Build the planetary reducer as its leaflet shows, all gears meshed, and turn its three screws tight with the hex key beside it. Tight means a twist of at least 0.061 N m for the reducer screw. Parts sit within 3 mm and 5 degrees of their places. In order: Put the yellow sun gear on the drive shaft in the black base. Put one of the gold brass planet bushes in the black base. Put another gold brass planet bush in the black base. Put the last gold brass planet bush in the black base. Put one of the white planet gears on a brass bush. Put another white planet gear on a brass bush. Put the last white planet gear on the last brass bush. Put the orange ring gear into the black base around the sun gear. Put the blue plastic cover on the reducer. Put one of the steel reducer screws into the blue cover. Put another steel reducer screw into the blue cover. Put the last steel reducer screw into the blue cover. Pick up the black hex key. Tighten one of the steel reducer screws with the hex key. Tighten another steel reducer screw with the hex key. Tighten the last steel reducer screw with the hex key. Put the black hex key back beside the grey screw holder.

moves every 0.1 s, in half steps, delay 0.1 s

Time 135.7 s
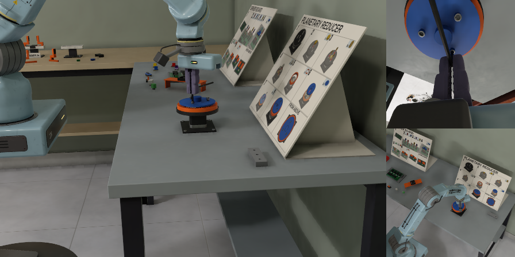C517 R498565533500600500559500419004e434463539

R503504499500614500500
R502504497502612501500
R502504497502612501500
R502504497501612503500
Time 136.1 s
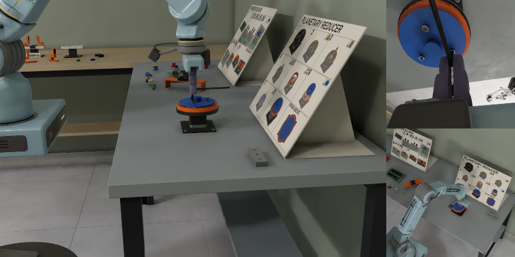C517 R499565532500600501487501401004e436463547

R502504497499612502500
R499504497500610500500
R499504497500614500500
R499504497502612501500
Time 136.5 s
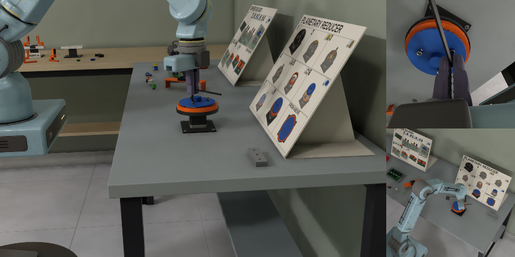C517 R499565532500600500417500444004e438464555

R499504497502614501500
R498504496500612500500
R497504498500612500500
R497504498500612500500
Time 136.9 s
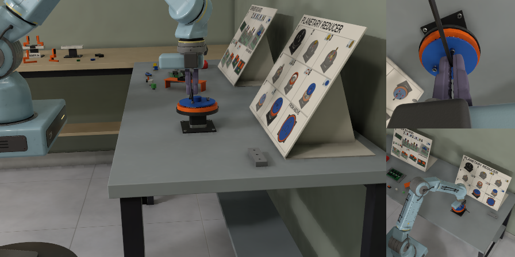C517 R498565531500600500404500527004e440467564

R498504499502612501500
R498504499502614501500
R497504501500612500500
R497504501500612500500
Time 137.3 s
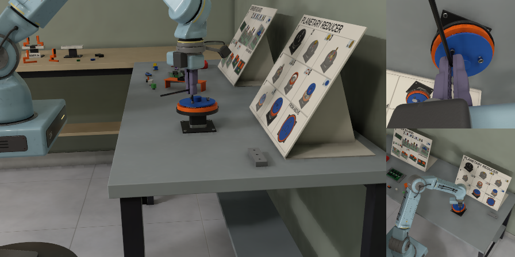C517 R498565531500600501458499591004e443472574

R497504501500610500500
R499504502500600500500
R499504502500584500500
R499504502500562500500
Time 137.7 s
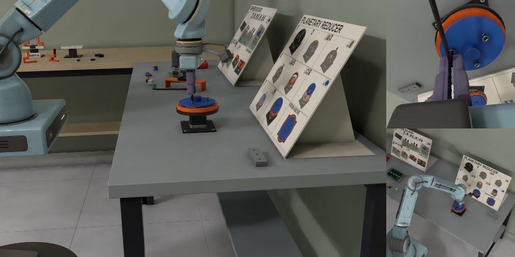C517 R498565532500600501535499594004e446478584

R500504500499542502500
R500504500499522502500
hold
R500504500500500500500
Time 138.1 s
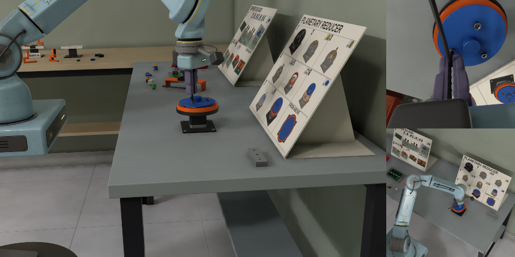C517 R498565532500600500559500581004e447481586

hold
R500502500500498500500
R500496500500482500500
R501490498500462500500
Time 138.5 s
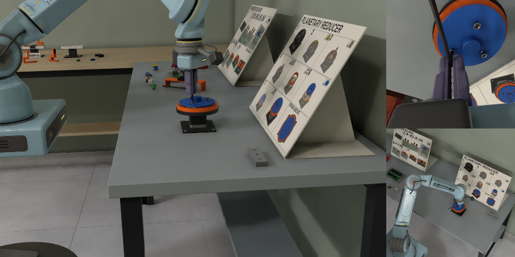C517 R498565532500600500555500584004e447480586

R499490497500434500500
R499496497500406500500
R501498498500394500500
R504496498500390500500
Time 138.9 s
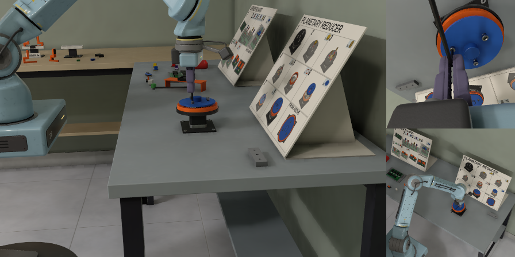C517 R498564531500600500494500600004e444473578

R504496498500390500500
R503498499500390500500
R503498502500392500500
R504496500500392500500
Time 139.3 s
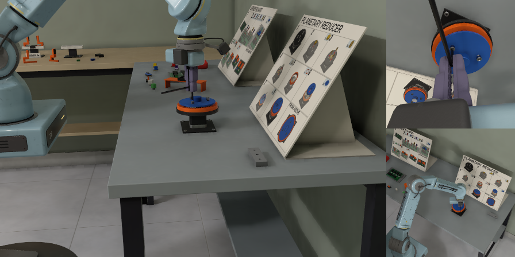C517 R498563531500600500422500562004e441467568

R503496499498390499500
R502498501498392499500
R502498504499392502500
R503498502499390502500
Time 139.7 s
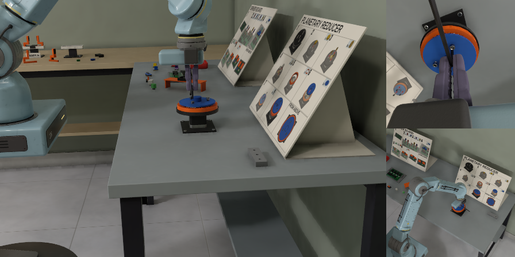C517 R499562531500600500401500483004e438464559

R501498503500390500500
R500498504500392500500
R500498504498392499500
R499498502498392499500
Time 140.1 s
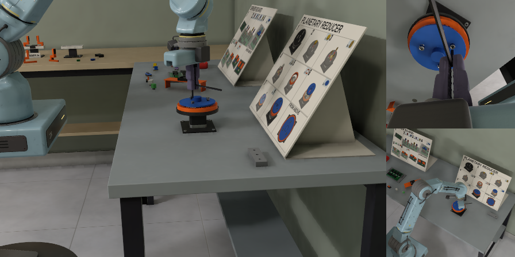C517 R499562532500600500455500410004e436462551

R499498502500390500500
R499498502500392500500
R498498503498390499500
R496498502498390499500
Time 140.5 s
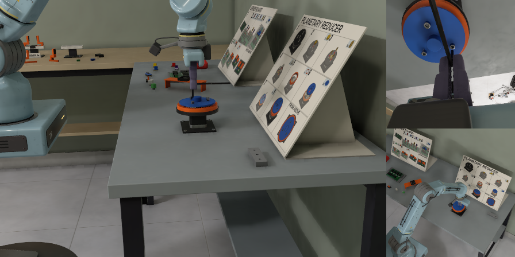C517 R499562533500600500527500404004e434462543

R497498501500392500500
R497498501500390500500
R497498501500390500500
R496500500500390500500
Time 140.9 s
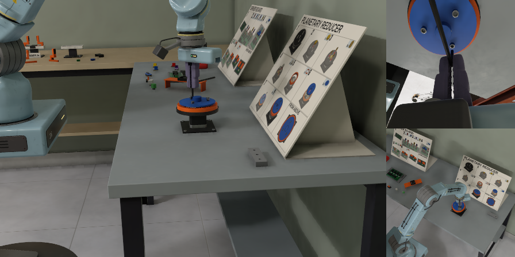C517 R498561533500600500589500455004e432462536

R497500498500390500500
R497500498500390500500
R499500497500390500500
R499500497500392500500
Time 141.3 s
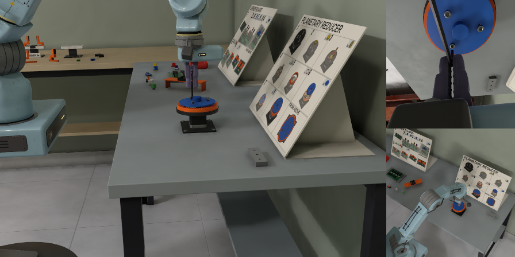C517 R498561532500600500593500536004e430463528

R499500497500402500500
R499500497500420500500
R501500498500440500500
R500500500500458500500
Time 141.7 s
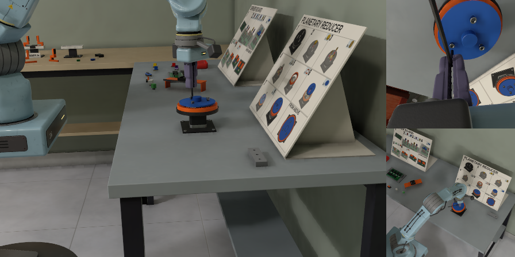C517 R498561532500600500554500584004e430465523

R500500500500478500500
hold
hold
R500510500
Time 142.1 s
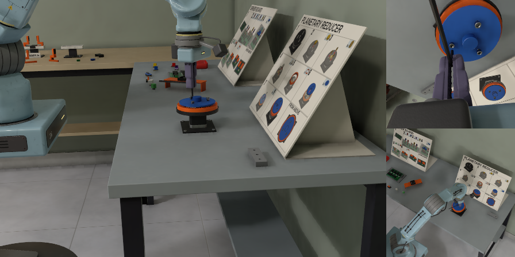C517 R498561532500600500545500589004e429465522

R500520500
R500520500
R500514500
R498508499
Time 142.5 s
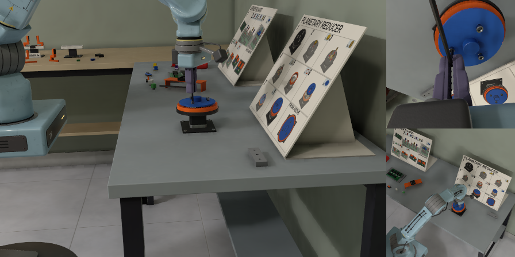C517 R498565532500600500545500589004e431466521

hold
R499502502
hold
R499502502499508502500
R499502502500546500500
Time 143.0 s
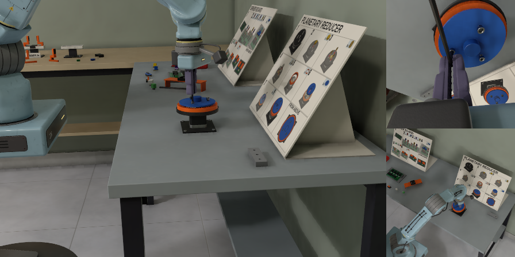C517 R497565532500600500546500589004e431466522

R501502503502588501500
R501502503502610501500
R501502503500614500500
R501502503500614500500
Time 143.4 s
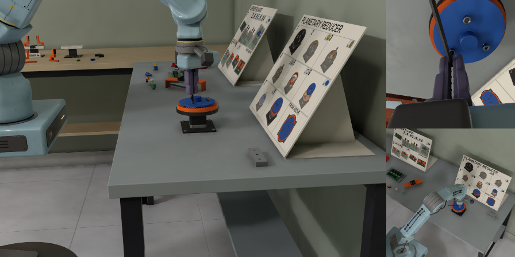C517 R498565532500600500591500541004e432464528

R501502503500612500500
R502502501500612500500
R502502501500614500500
R503502499500612500500
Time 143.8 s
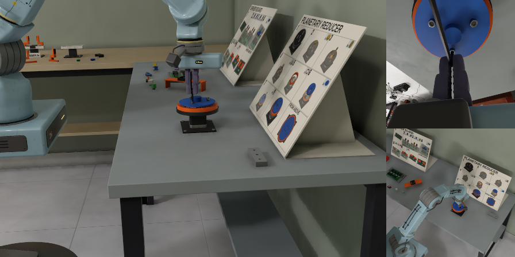C517 R498565533500600500591500458004e434463536

R503502499501612503500
R503502499501614503500
R503502499500614500500
R501502498500612500500
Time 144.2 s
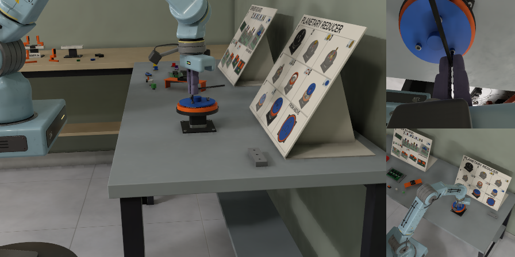C517 R499565532500600500517500401004e435463544

R501502498502612501500
R501502498502614501500
R501502498501612503500
R499502497501612503500
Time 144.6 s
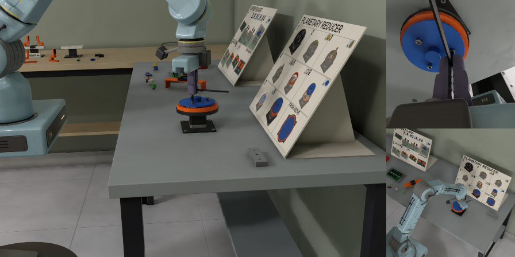C517 R499565532501600500445501416004e437464552

R499502497502614501500
R499502497500610500500
R498502499500612500500
R498502499500612500500
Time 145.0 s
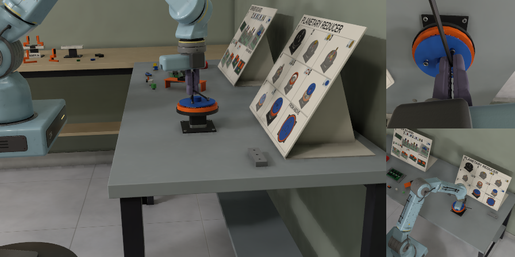C517 R499565531500600500401500486004e440466561

R498502499503614499500
R498502499503612499500
R498502499502612501500
R497502501500612500500
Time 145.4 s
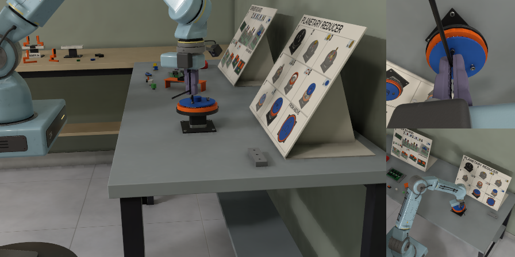C517 R498565531500600500425500567004e442470570

R497502501500612500500
R499502502500612500500
R499502502500610500500
R499502502500596500500
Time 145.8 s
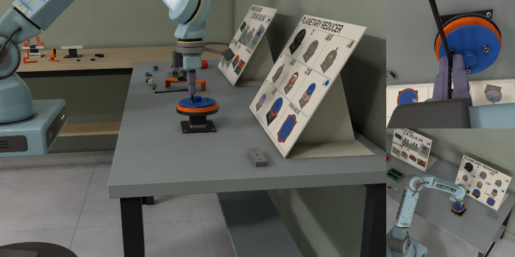C517 R498565532499600500501500600004e446476581

R499502502500582500500
R499502502498560499500
R500502500498540499500
R500502500500520500500
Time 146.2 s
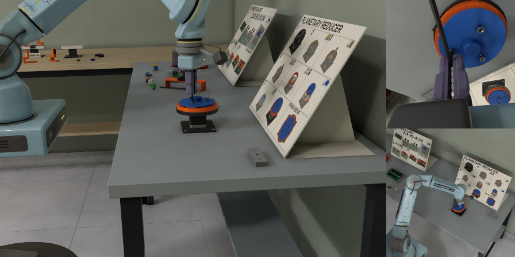C517 R498565532500600500554500584004e448481587

hold
R500502500500500500500
hold
R500502500500506500500
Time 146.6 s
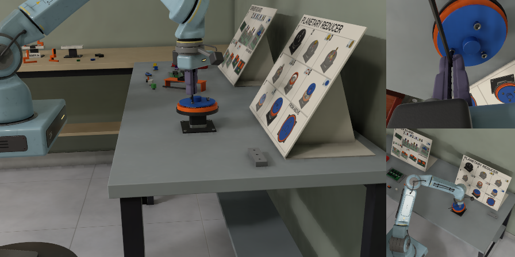C517 R498565532500600500559500581004e448481587

R500502500500530500500
R500502500500558500500
R501504503500572500500
R501504503500570500500e518554539
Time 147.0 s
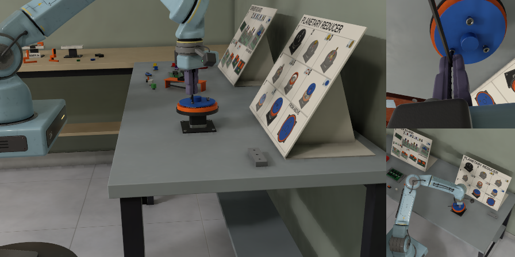C517 R498565532500600501587500549004e449486591

R500502500500542500500
R500502500
R500502500498504499500
hold
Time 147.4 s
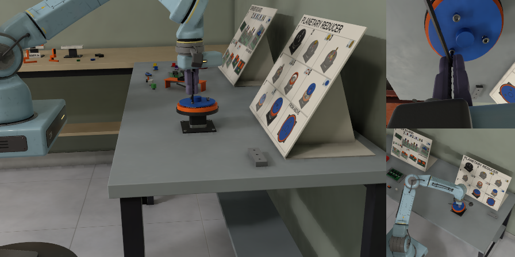C517 R498565532500600500593500538004e451491594

hold
R500502500499470502500
R499502497499446502500
R499496497500458500500
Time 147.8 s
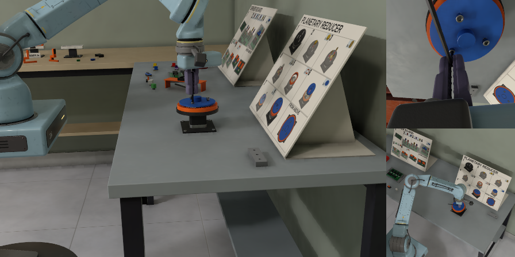C517 R498565532500600500583500556004e450488593

R500490500500480500500
R500490500500470500500
R500494500500444500500
R500494500500418500500
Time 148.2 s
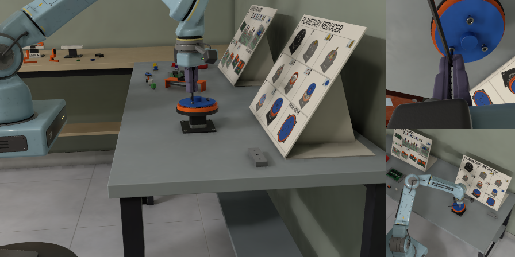C517 R498564532500600500563500577004e448484590

R502494501500398500500
R502492501500390500500
R503492502500388500500
R505492503500390500500
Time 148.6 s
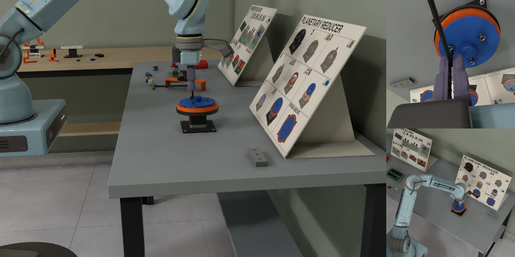C517 R498562533500600500487500599004e444474580

R505492503500390500500
R507494504500388500500
R507494504499388502500
R507496504499390502500
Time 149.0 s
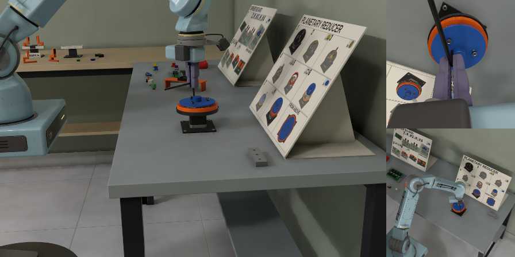C517 R499561533500600500417500555004e440468570

R506496506500390500500
R509496505500390500500
R509496505500390500500
R507498504498388499500
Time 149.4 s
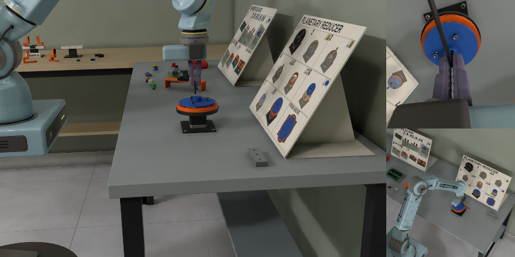C517 R501560535500600500404500474004e438465561

R506498506498390499500
R508496507500388500500
R507498504500390500500
R507498504498388499500
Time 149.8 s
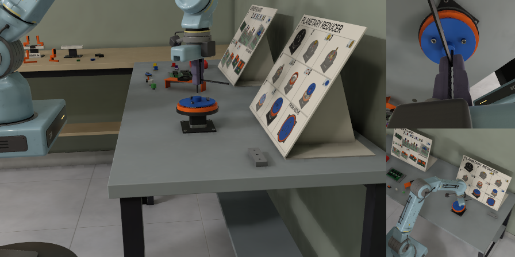C517 R502560535500600500455500411004e437463553

R508498507498386499500
R506498506500388500500
R507500504500390500500
R509500505500390500500
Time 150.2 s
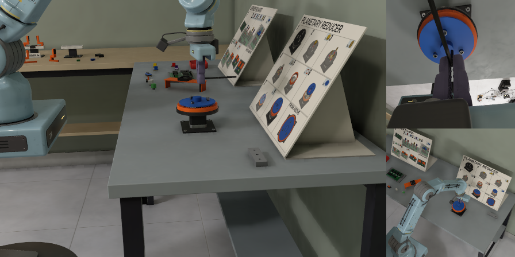C517 R504559537500600500539500408004e436463546

R508500507498388499500
R506500506498390499500
R506500506500390500500
R507502504500390500500
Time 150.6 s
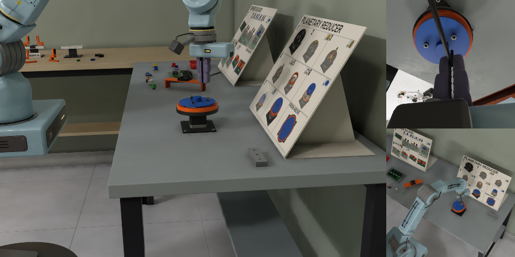C517 R506559538500600500598500479004e436465539

R507502504500390500500
R507504504500400500500
R505504503500414500500
R502502501500438500500
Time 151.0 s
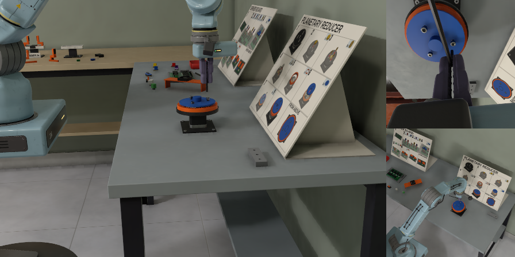C517 R507560539500600500591500543004e437467533

R500502500500460500500
R500504500500480500500
hold
hold
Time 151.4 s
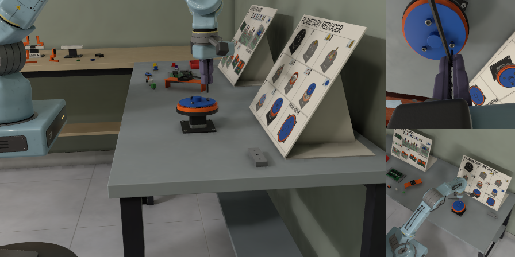C517 R507561539500600500581500559004e437467531

hold
R502510501500498500500
R502518501500496500500
R500520500
R500514500
